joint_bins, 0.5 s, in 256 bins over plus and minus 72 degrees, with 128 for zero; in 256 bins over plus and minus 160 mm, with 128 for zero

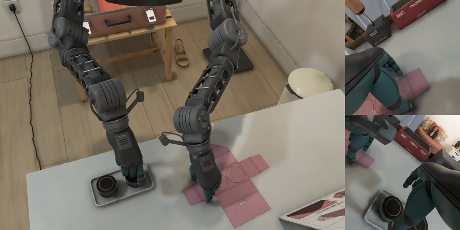R joints 72 -1 -45 45 37 -68 10, 749 5 919, 1 0 -100, 92 39 1, 53, tips 15 0 124, 16 93 125, 6 44 75, -10 40 66. L joints 72 11 -59 43 28 -72 56, 783 191 854, 1 0 -100, -89 -46 0, 40, tips 15 -8 125, 15 -83 125, 6 -44 74, -10 -40 66. Torso joints 248. Base. Camera 1182 97 1723, -61 1 -80, 0 100 1

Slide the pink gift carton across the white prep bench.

128 128 128 128 128 128 128 142 128 128 128 128 128 128 128 128 128 128 128 128 128 128 128 128 128 128 128 51 128 117 128 128 140 128 128 128 128 128 128 128 128 128 128 128
